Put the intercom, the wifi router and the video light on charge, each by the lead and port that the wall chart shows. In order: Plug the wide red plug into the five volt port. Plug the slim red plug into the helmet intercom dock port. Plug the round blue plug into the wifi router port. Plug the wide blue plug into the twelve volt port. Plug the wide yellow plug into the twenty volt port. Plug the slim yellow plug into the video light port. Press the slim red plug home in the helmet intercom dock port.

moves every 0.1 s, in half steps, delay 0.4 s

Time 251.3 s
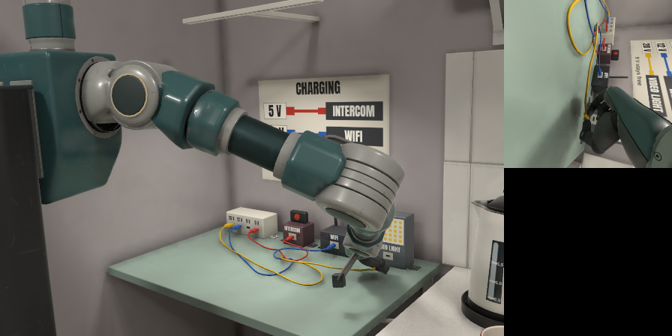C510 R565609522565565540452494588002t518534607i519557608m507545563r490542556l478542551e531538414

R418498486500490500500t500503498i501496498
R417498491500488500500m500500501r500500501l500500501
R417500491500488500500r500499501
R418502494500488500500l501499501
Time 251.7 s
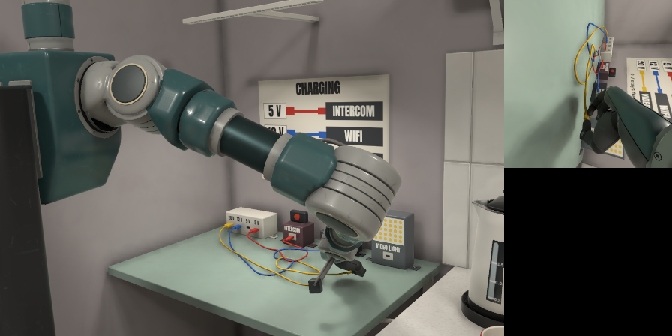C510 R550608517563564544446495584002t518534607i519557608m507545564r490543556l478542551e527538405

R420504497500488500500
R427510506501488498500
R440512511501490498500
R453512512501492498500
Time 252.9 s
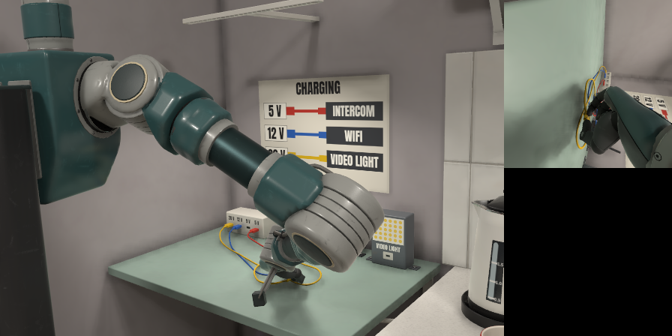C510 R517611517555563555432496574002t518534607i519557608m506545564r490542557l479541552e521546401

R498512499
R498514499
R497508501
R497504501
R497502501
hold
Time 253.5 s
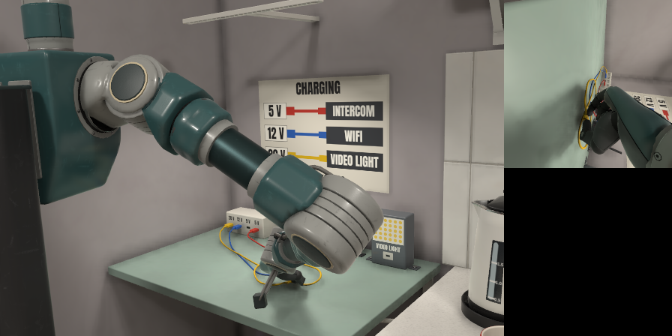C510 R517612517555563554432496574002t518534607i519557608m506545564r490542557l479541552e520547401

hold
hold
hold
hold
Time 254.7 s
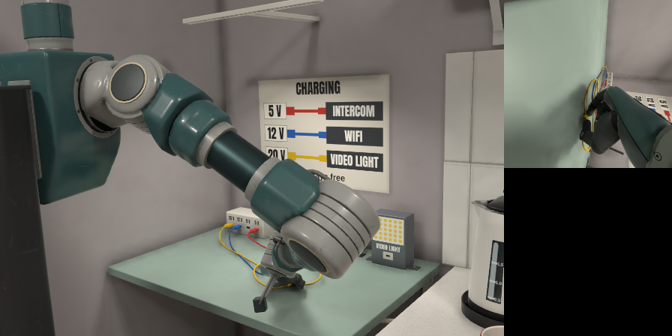C510 R517614517555563555432496574002t518534607i519557608m507544565r490542558l479541553e520548401

hold
Ri501496498
Rt501502499
Ri501495498m500500499r500501499l500500499
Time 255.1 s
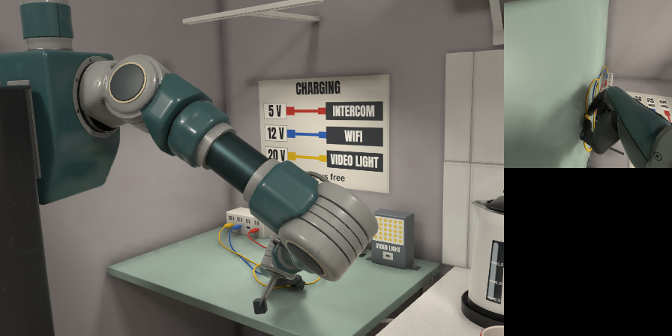C510 R517614517555563555432496573002t517534606i518557608m507544567r490541560l478541554e519549401

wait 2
R497502501t500501499i500498499
R498504499t500500499i500499500m500500501r500499501l500500501
Rt500499500i500501500
Rt500498500i500502500
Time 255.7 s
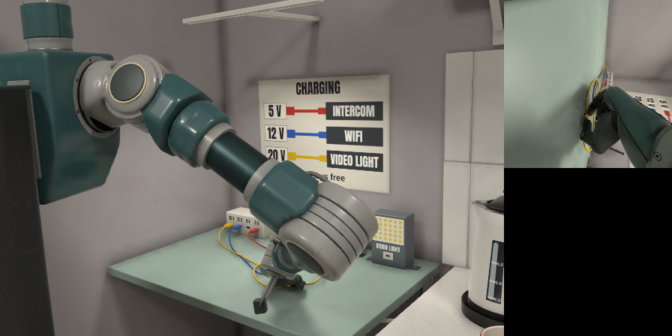C510 R517614517555563555432495573002t517534606i519557608m507544566r490542559l478541553e519549401

Rt500497501i500503500
Rt501497500i500503500
Rt500493502i499508500m500500503r500500502l500500501
Rt501493502i499509501m500500505r500499504l501498503
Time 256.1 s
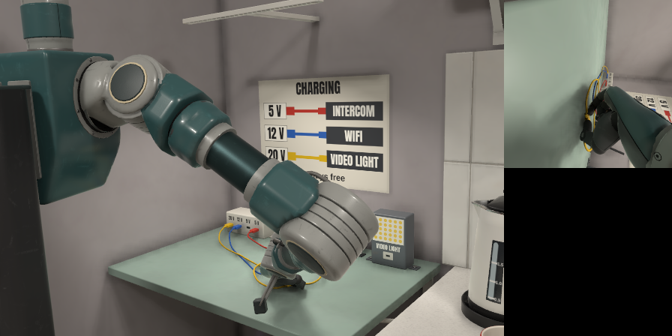C510 R517614517555563555432496573003t517533606i518558608m507544567r490541560l478541554e519549401

Rt501494501m500500505r500499504
R500502500502502497500t502496501i500501500l501499503
R500498500506506494500i500498500m500500502r500500502
R502498501508510491500t502498501l500500502
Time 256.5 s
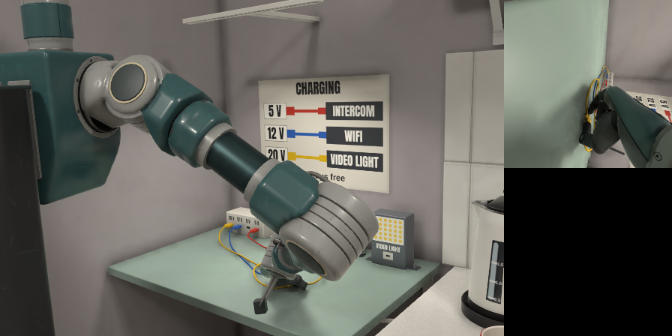C510 R517614517555563555432496573010t516529606i518564607m507544569r490541561l478541555e519549401

R502500501509510489500t502498501
R500504500508508491500t502499501
Rr500500501
R498504499501502498500t502500501
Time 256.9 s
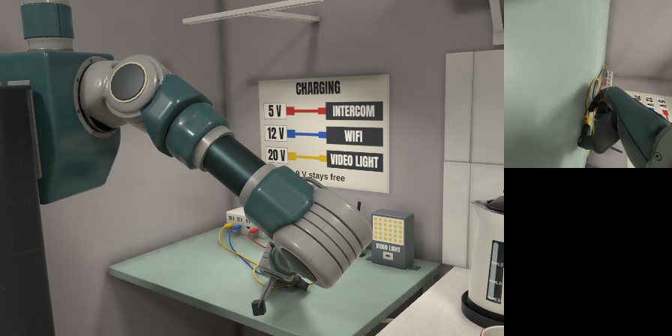C510 R517614517558560555434495575015t517525606i518566608m507544573r490540565l479539559e517551400

hold
Rt502500501
R499502502t501501501i500497500
Rt501505500i501495500
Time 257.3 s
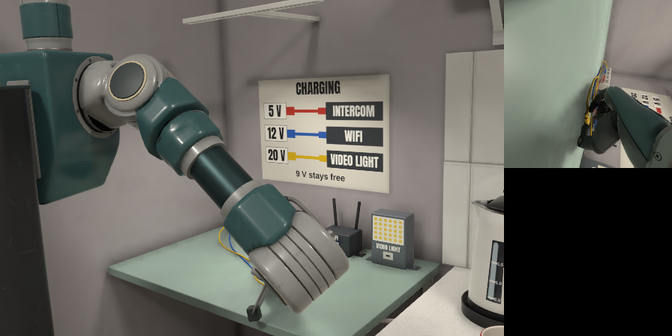C510 R518614518563555554437495578015t517525606i518566608m507544574r490540566l479539560e509557397

Ri501495500
R497502501t501505500i501495500
Ri500495500
Rt501503500i500495500
Rt501503500i501494500
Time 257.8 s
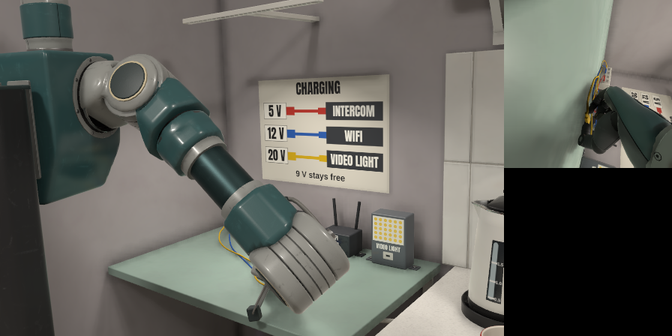C510 R518614518564555554438496578010t517528606i518562608m507544574r490540566l479539560e509557397

Rt501499500i500499499
Rt501501499i501497498m500500499r500500499l500500499
Rt501504498i501496497m500500497r500500497l501500497
hold
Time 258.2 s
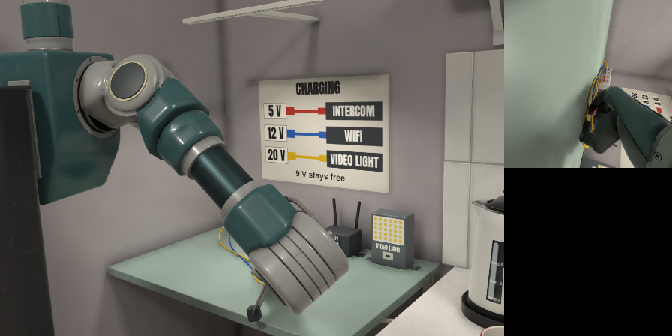C510 R518614518564555554437496578004t517532606i518557609m507544574r490540566l479539560e509557397

Rt501504498i501494497m500500497r500500497l501501497
Rm500500497r500500497l501500497
Rm500500497l500500498
Rm500500497r500500497l500500498
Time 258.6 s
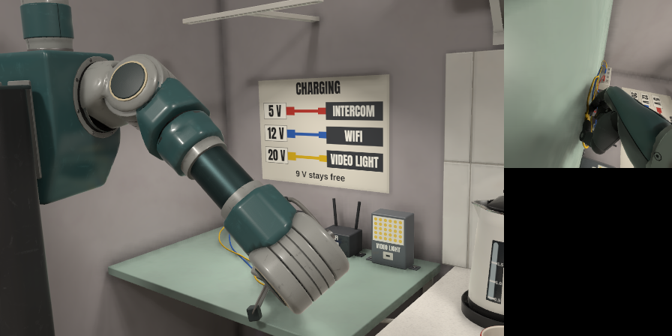C510 R518614518564555554437495578002t517533606i519557608m507544572r491540564l479539558e509557397

hold
R498504499502500501500t501502499m500500497r499500497l500501498
R498508499502500504500t500502499i500494498m500500497r499501498
R498510499504500505500m500501498l500501499
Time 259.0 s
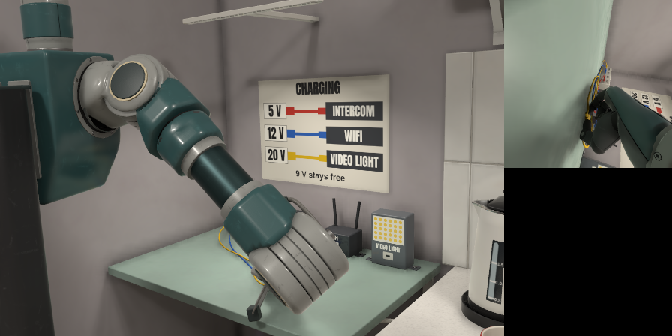C510 R518614518564555554437495578002t517534606i519557608m507544568r491540561l479539555e509557397

Ri501495497r500502500
Ri501495497m500500501r500502500
hold
Rt501501500l500500501
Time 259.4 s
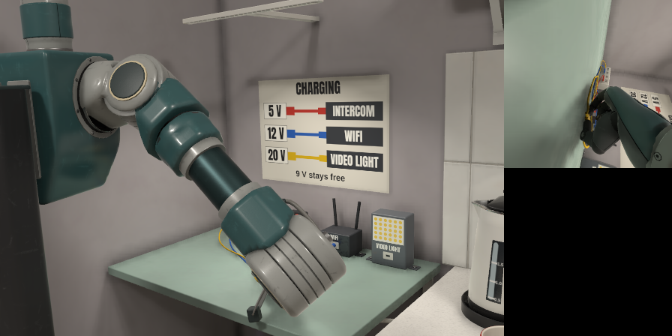C510 R518614518563555555437493578002t517534606i518557609m507544564r490540558l479540552e508558397

Rm500500501
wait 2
Rt502505498i502491496m500500501r500499501
R497508501t503511495i503486492
R497506501t503516491i504481487m500500499r500500499
Rm500501498l500501499
Rt503517490i504480487m500501498r500501498l500501498
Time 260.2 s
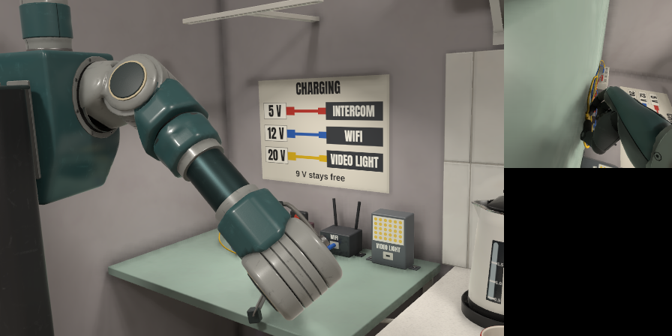C510 R518614518562555556438492578002t516534606i518557608m507544566r490542558l478541553e507559396

Rm500501498
Rr500501499
hold
hold
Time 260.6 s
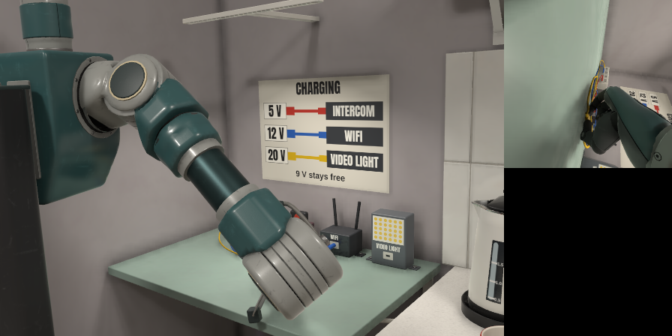C510 R518614518562555556438492578002t516534606i519557608m507544565r490542558l478541553e507558396

R500488500
R504474498
R526462495497498501500t503516491i503482487r499500499
R549466484493494505500t502511494i502486491m500500499l500501499
R571470481490492508500t502508496i501490493r500501499
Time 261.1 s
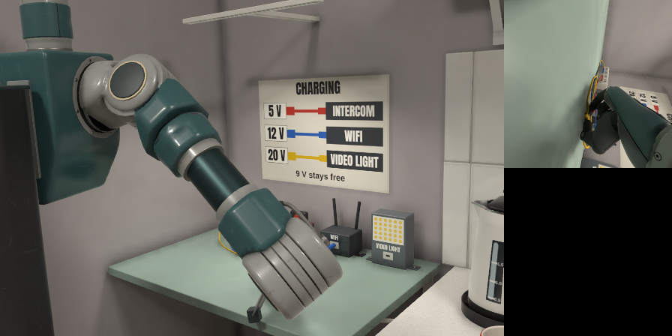C510 R518614518562555556438492578002t517534606i519557609m507545563r490543556l478542551e507559396

R580480482490492508500
R584488496493490505500
R583494509494490503500l501499500
R583496521496490500500
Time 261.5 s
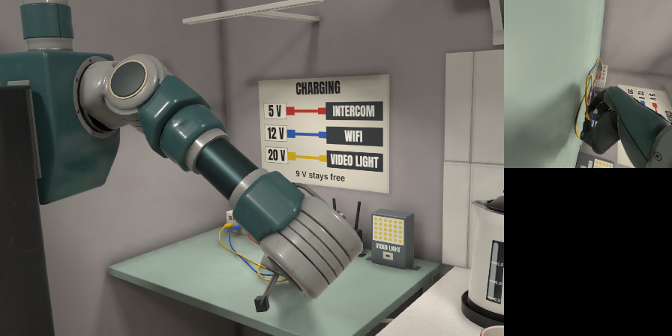C510 R523608516561557555436493577002t517534606i519556609m507545563r490543556l478542551e515549396

R583498525496492500500
R579500528497492501500
R576500533497492501500
R567504539500492500500
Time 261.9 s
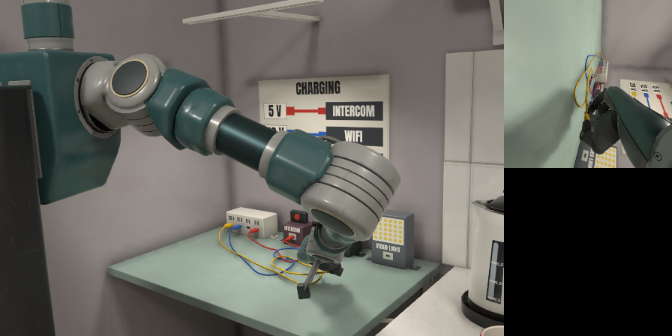C510 R539606515554563556432494573002t518533607i518556609m507545562r490544555l478542550e527534401

R558506543500494500500
R546508541500494500500t500508496r500499500
R538504534500496500500t500509495i502489493
R529502526500496500500t500508496
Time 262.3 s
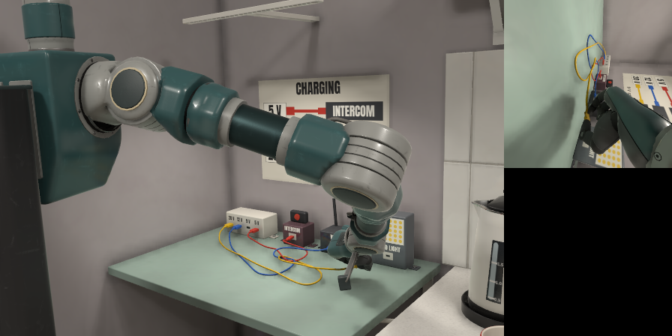C510 R556606520551565557428496569002t518533607i518556609m507545562r490544555l478542550e533530411

R519500518
R508500510
hold
hold
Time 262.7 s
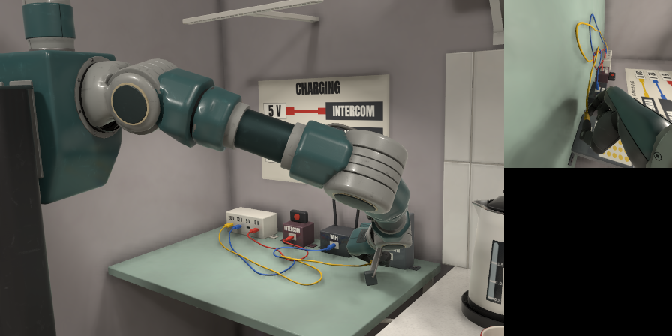C510 R567607528548565559425496566002t518533607i518556609m507545562r490543556l478542550e535534421

hold
hold
hold
R498496499
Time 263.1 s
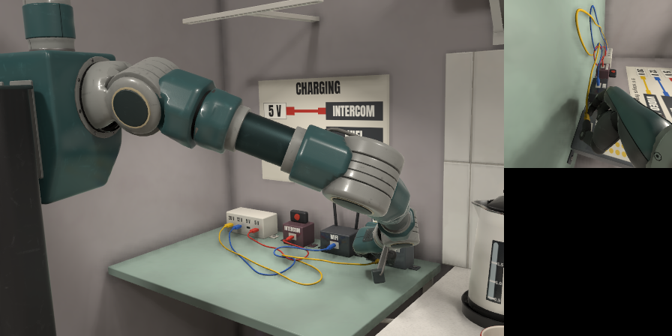C510 R570608531548565559425496565002t518533607i518556609m507545562r490543556l478542550e535536425

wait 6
R501498503498496499500
R504500505495492497500
R507500509493492496500
R505502507493492496500
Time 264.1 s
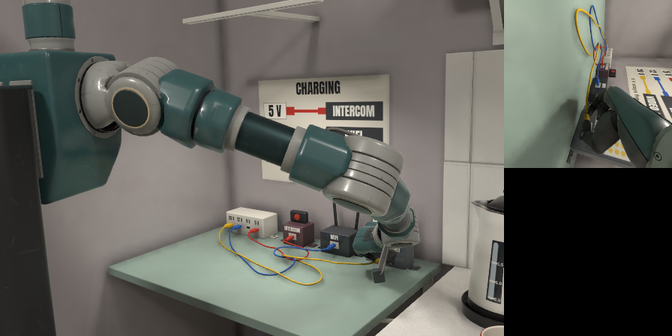C510 R571608531548565559425496566002t518533607i518556609m507545562r490543556l478542550e535536425

R504500505495492497500
R501500503497494498500
hold
R498498499
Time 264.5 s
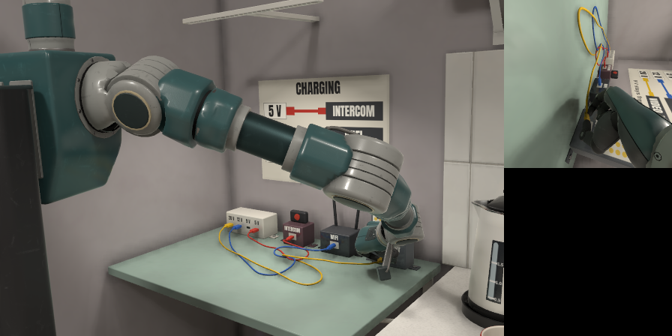C510 R572608532547566559422499562002t518533607i518556609m507545562r490543556l478542550e535536427

hold
hold
hold
hold
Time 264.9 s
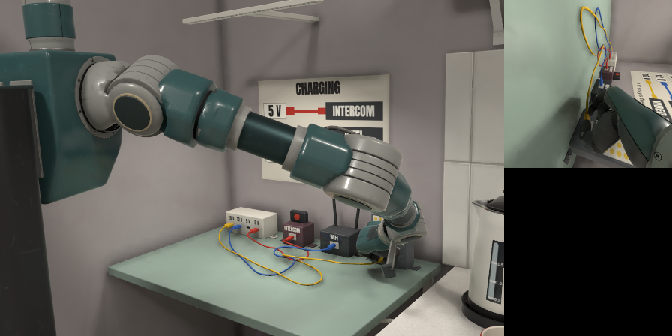C510 R573608533545567559420501560002t518533607i518556609m507545562r490543556l478542550e536536430

hold
R497498501
R501496503
R502496504
R502498504
R501498503
R501498503
Rt499510495i502488492
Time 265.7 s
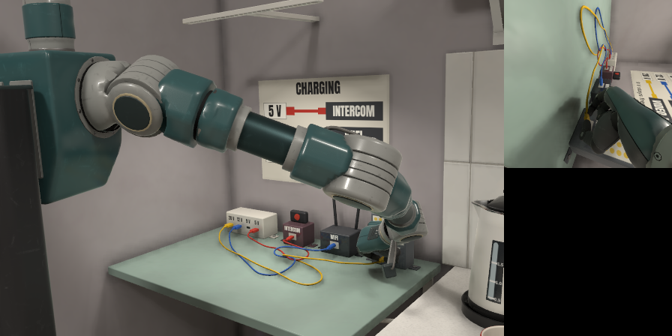C510 R573608533545567559420502560002t518533607i518556609m507545562r490543556l478542550e536536430

Rt499512494i503486491
Rt500511494i501488492
Ri499487492
Rt503513493i504484489
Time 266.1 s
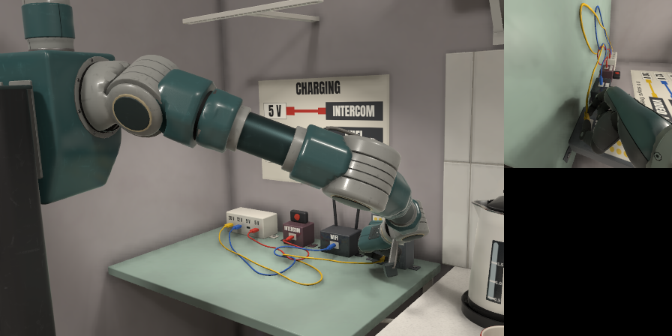C510 R574608533545567559420502560002t518533607i519556609m507545562r490543556l478542550e536537431

Rt502515492i504483488
Rt502517490i504481486
R501496503505500503500t503518490
R502498504507500504500
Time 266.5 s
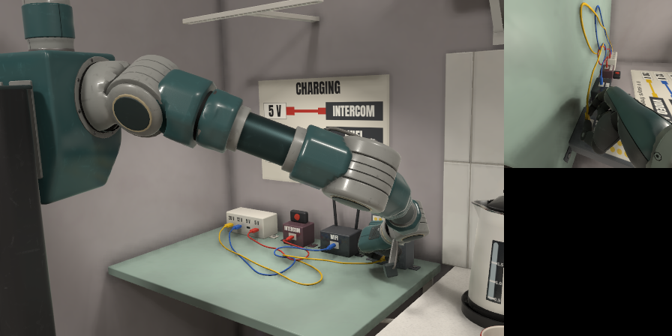C510 R574608534545567559420502560002t516534607i518557609m507545562r490543556l478542550e536537431

R504498505
R505498507
R507498509
R508498510
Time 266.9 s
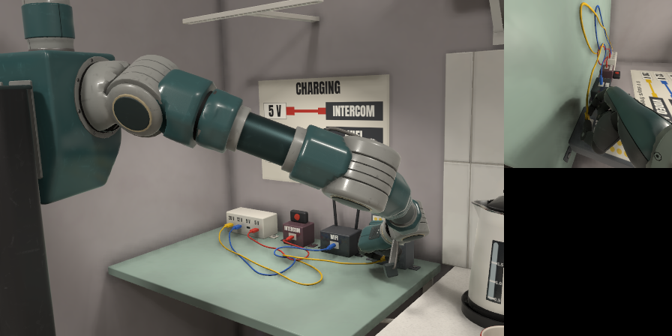C510 R574608534545567560420500560002t516534606i519556609m507545562r490543556l478542550e535537431

hold
hold
hold
R506496510
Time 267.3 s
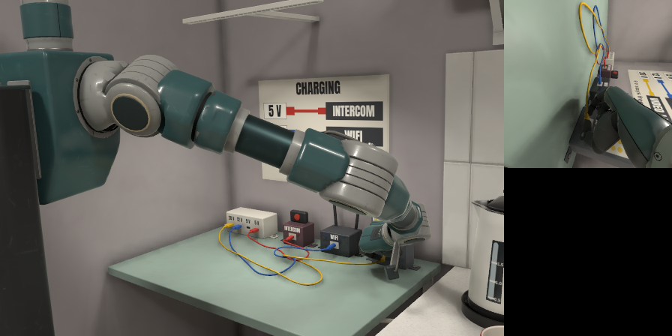C510 R574608534544566561420498559002t517534606i519556609m507545562r490543556l478542550e535538432

R506496513
R510496515
R510498515
hold
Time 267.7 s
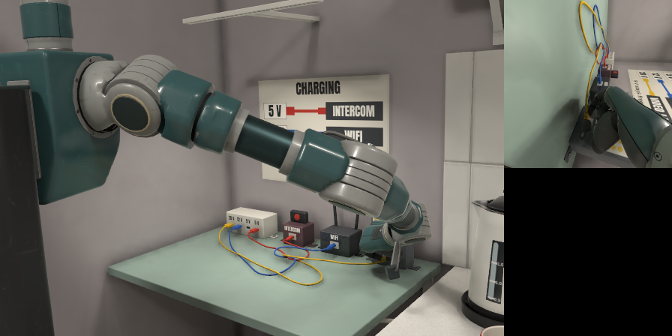C510 R575608534544566561419498559002t517534606i519556609m507545562r490543556l478542550e535539432

R507498511
hold
hold
hold
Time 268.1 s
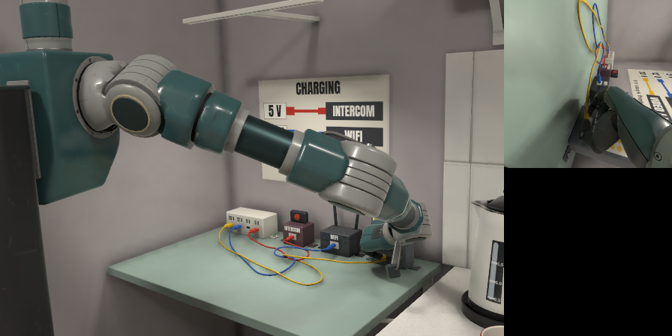C510 R575608535544566561419498559002t519533606i519556608m507545562r490543556l478542550e535539433

hold
hold
R502496504
R501496503
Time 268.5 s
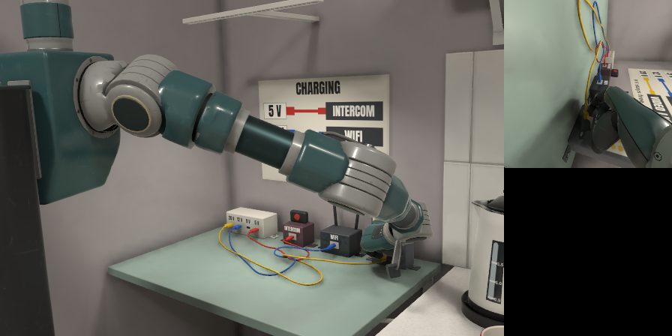C510 R576608535544566561420498559002t519533607i519556608m507545562r490543556l478542550e535539434

R500496500
R498496499
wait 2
R497496498
R495498497
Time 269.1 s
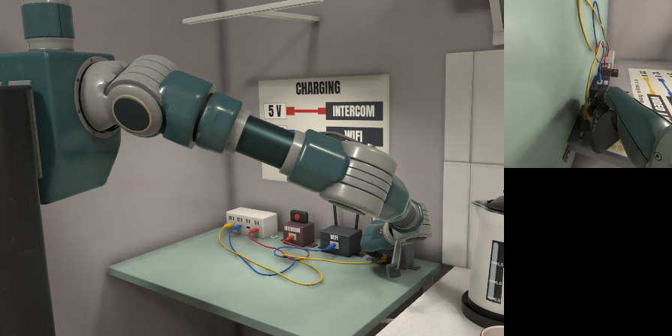C510 R576608535544566561420498559002t519533607i519556608m507545562r490543556l478542550e535539433

Rt500516490i503483488
Rt499512493i502487491r499501500
R495496497t499508495i502490494
hold
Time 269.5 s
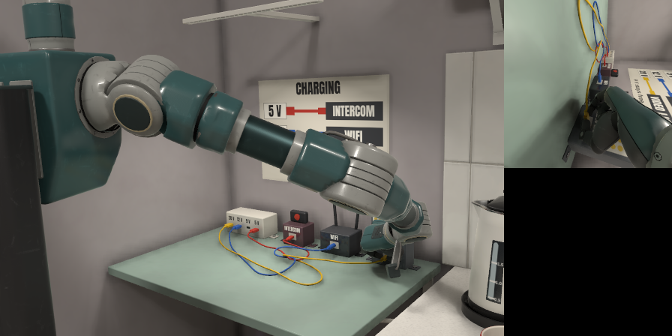C510 R575608535544566561420498560002t519533607i519556608m507545562r490543556l478542550e535539433

Ri500490494
Rt499506497i498492496
Rt500502499i500497499
Rt501499500i503500500
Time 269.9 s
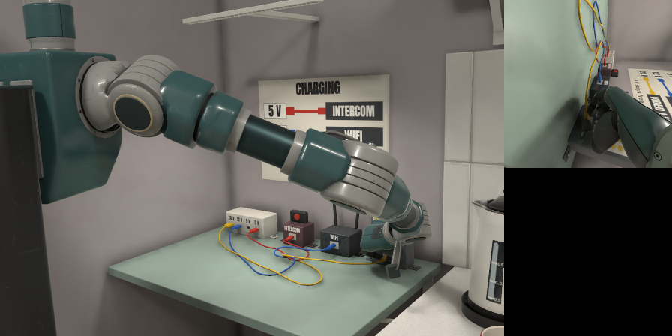C510 R575608535544566561420498560002t518534607i521556609m507545562r490543556l478542550e535538432

Rt501498500i503501500
Rt500498500i501502499
Rt500497499i501502499
Rt500495499i500507499m500499502r500499501l500499501
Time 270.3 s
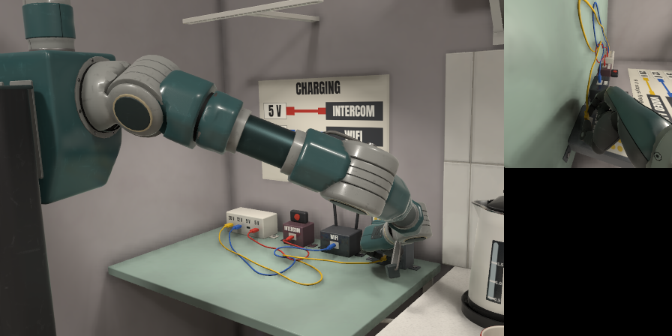C510 R575608535544566561420498560003t517533607i520557609m507545562r489544556l478542550e535538432

Ri498507500m500498506r500498505l500499503
Rt499500500m500498507r500499504l501498506
Ri497501500m500499507r500498507
Rt500502500m499500506
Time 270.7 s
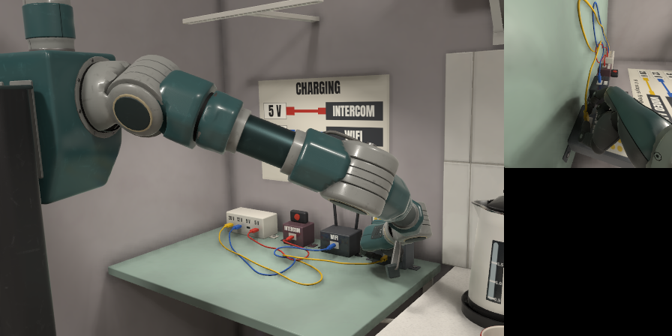C510 R575608535544566561420498560007t518530606i522559608m507545562r489544556l478542550e535538432

Ri498500499r500499504l500500502
Rl500500502
Rr500500502
Rm500500501l501500502
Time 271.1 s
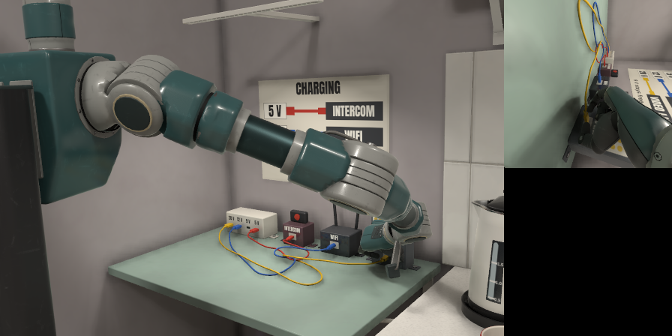C510 R575608535544566561420498560010t517529606i519565608m507543571r490541563l479539556e535538432

hold
R494496494
R488490486
R481486477499504502500
R478484473495508504500
R478486478494510506500
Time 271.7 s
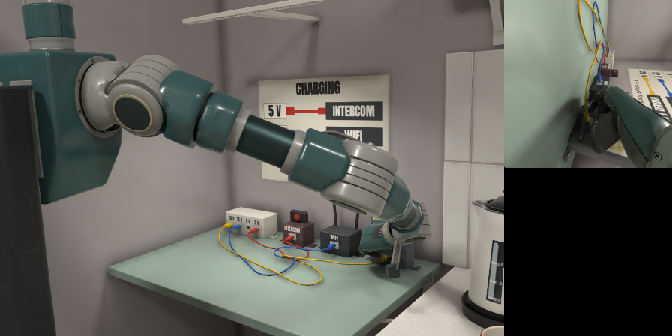C510 R575608535544566561420498560010t518529606i518565608m506543574r490540566l479539559e535538432

R482490483494508506500
R488494488495506504500
hold
hold
